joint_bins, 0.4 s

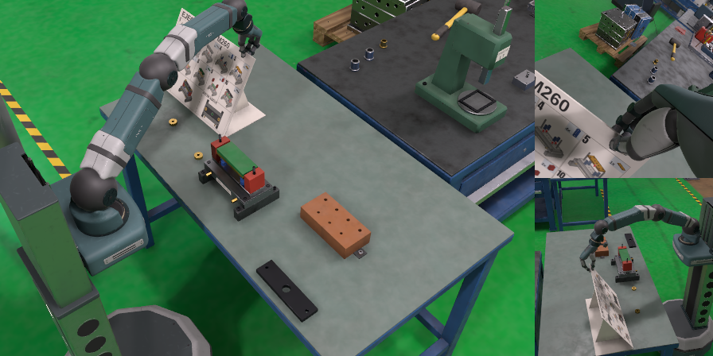R joints -21 54 41 56 20, 742 292 264, -18 15 -97, 98 9 -17, 0, tips 15 40 124, 23 55 125, 6 53 126. Torso joints 644. Base. Camera -210 -1077 1411, 42 55 -72, 79 -61 -1

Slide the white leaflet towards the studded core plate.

140 126 130 130 111 1 128 128 128 128 128 128 128 128 128 128 128 128 128
